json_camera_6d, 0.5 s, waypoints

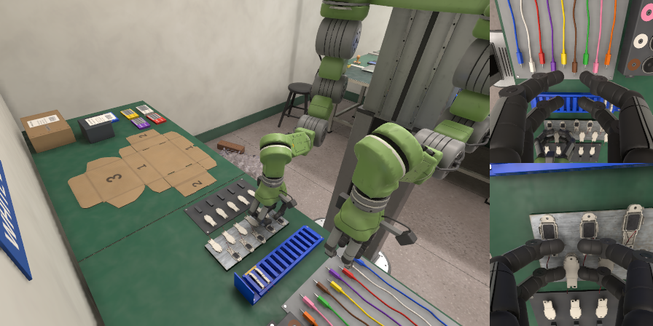R 73 171 818, -2 81 59, -76 36 -53, 13, tips 19 -15 131, 18 14 130, -18 15 131, -18 -15 131. L 213 189 555, -3 81 59, -75 37 -55, 18, tips 18 17 147, 18 -17 146, -18 -17 146, -18 17 146. Base. Camera 636, 2 -81 -59
{"right": {"position": [0.073, 0.171, 0.818], "rotation": [0.645, 0.459, -0.611, -0.764, 0.364, -0.533], "gripper": 0.013, "thumb": [0.019, -0.015, 0.131], "index": [0.018, 0.014, 0.130], "middle": [-0.018, 0.015, 0.131], "ring": [-0.018, -0.015, 0.131]}, "left": {"position": [0.213, 0.189, 0.555], "rotation": [0.660, 0.457, -0.596, -0.751, 0.373, -0.545], "gripper": 0.018, "thumb": [0.018, 0.017, 0.147], "index": [0.018, -0.017, 0.146], "middle": [-0.018, -0.017, 0.146], "ring": [-0.018, 0.017, 0.146]}, "base": [0.000, 0.000, 0.000]}

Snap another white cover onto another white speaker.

{"right": {"position": [0.073, 0.172, 0.819], "rotation": [0.644, 0.458, -0.612, -0.765, 0.363, -0.533], "gripper": 0.024, "thumb": [0.019, -0.021, 0.131], "index": [0.018, 0.021, 0.130], "middle": [-0.018, 0.019, 0.129], "ring": [-0.018, -0.018, 0.128]}, "left": {"position": [0.213, 0.189, 0.555], "rotation": [0.660, 0.457, -0.596, -0.751, 0.372, -0.546], "gripper": 0.018, "thumb": [0.018, 0.017, 0.147], "index": [0.018, -0.017, 0.147], "middle": [-0.018, -0.017, 0.147], "ring": [-0.018, 0.017, 0.147]}, "base": [0.000, 0.000, 0.000]}
